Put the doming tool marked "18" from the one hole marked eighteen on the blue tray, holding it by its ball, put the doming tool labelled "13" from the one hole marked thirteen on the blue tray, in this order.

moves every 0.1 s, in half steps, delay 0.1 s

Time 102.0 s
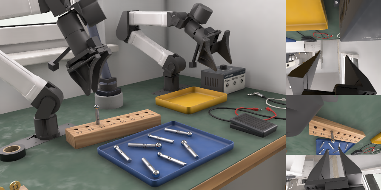C516 R465559461545587481541499591031 L573559541559550437581468549075

hold
R504514498498500499493
R509528496500498500500
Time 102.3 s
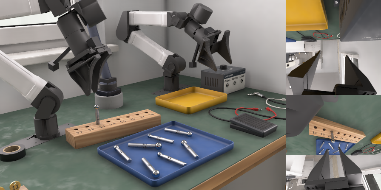C516 R465559461545587481541499591031 L573559541559550437581468549075

R512538496
R513542494
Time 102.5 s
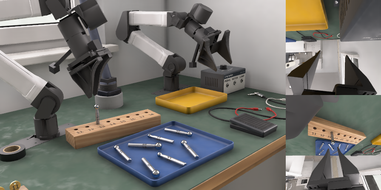C516 R465562461545587481540499592024 L573559541559550437581468549075

R511540493
R510536495
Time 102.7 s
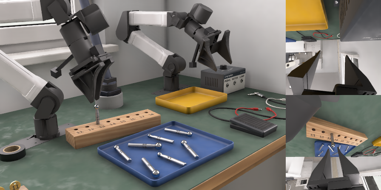C516 R466565460545587481540499592024 L573559541559550437581468549075

R507528497
R505518499500500500500
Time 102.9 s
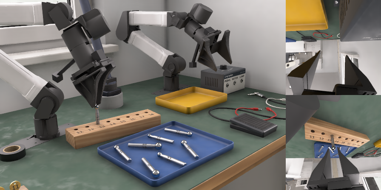C516 R467568460545587481540499592024 L573559541559550437581468549075

R503514499
hold
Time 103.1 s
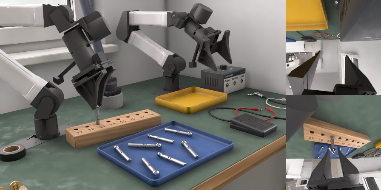C516 R467569460545587481540500592024 L573559541559550437581468549075

R501502498
R501498498500502500500
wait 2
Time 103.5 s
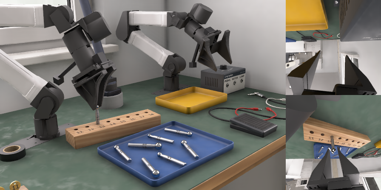C516 R467569460545587481540500592024 L573559541559550437581468549075

R501498498500502500497
R500498500500502500496
hold
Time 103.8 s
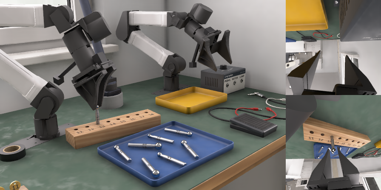C516 R467569460545587481540500591024 L573559541559550437581468549075

R501498498500500500497
hold
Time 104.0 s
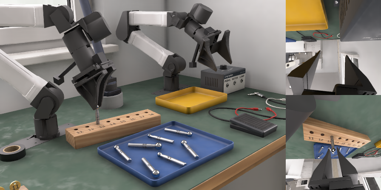C516 R468569460545587481541499591020 L573559541559550437581468549075

R500498500500500500497
hold
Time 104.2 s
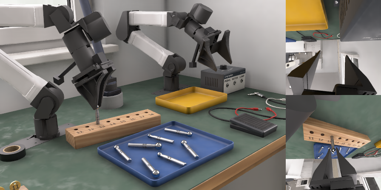C516 R467569460545587481540499591017 L573559541559550437581468549075

R501498498500502500497
R501498498
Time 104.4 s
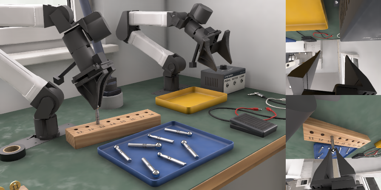C516 R467569460545587481540499592014 L573559541559550437581468549075

hold
R500494500
R501482498
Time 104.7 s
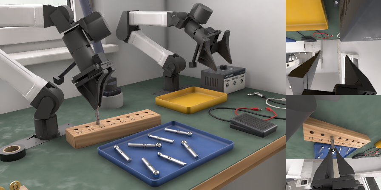C516 R467569460545587481540499591012 L573559541559550437581468549075

R501466498
R505448499500500500500
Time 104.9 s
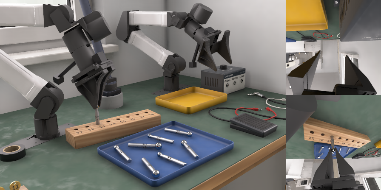C516 R467569460544588481541500591012 L573559541559550437581468549075

R511438497
R540438492502500501500
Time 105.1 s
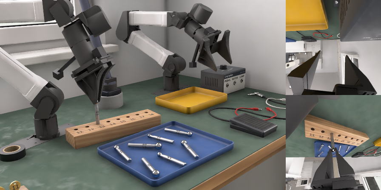C516 R468564460544588481541500591012 L573559541559550437581468549075

R573442484503502502500
R600456474504502505500
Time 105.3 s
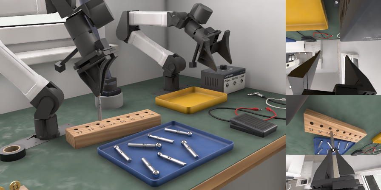C516 R471559459543588481541500591012 L573559541559550437581468549075

R616472470506502506500
R627488467505502508500
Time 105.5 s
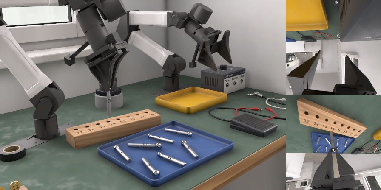C516 R479556457541589482541499591012 L573559541559550437581468549075

R632500468505502508500
R632508468505502508500
